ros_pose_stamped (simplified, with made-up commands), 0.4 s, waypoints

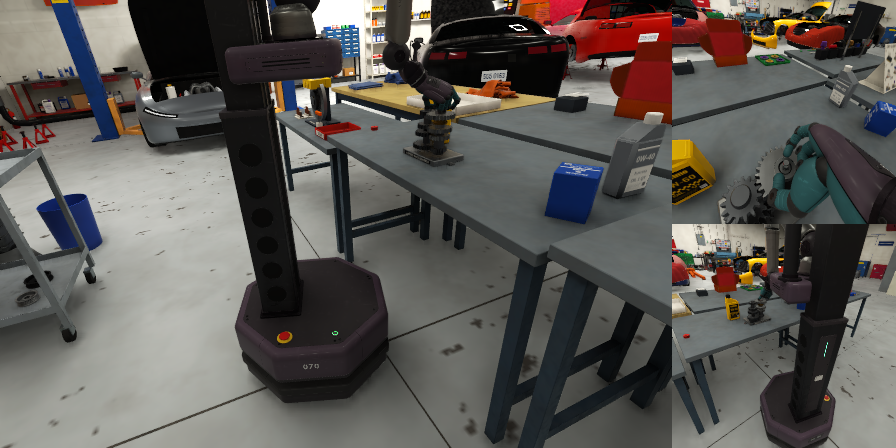R 468 156 827, 23 46 -86, 88 -48 -2, 15, tips 20 26 108, 20 67 109, 6 45 62, -10 43 56, -22 42 51. Base. Camera 113 -984 1059, 0 88 -47, 100 -3 -7
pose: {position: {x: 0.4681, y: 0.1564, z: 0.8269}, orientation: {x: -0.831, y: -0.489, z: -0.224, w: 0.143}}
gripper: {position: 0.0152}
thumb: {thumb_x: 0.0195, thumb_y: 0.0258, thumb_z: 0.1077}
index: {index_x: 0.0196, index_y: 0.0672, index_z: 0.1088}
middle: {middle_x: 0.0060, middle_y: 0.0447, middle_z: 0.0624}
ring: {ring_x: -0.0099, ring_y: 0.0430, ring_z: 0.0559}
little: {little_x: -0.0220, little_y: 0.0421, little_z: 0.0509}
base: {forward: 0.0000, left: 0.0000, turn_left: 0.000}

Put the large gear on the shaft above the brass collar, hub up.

pose: {position: {x: 0.4679, y: 0.1565, z: 0.8273}, orientation: {x: -0.831, y: -0.490, z: -0.223, w: 0.142}}
gripper: {position: 0.0140}
thumb: {thumb_x: 0.0190, thumb_y: 0.0246, thumb_z: 0.1077}
index: {index_x: 0.0195, index_y: 0.0676, index_z: 0.1087}
middle: {middle_x: 0.0060, middle_y: 0.0448, middle_z: 0.0623}
ring: {ring_x: -0.0100, ring_y: 0.0432, ring_z: 0.0559}
little: {little_x: -0.0216, little_y: 0.0421, little_z: 0.0508}
base: {forward: -0.0002, left: 0.0003, turn_left: 0.000}
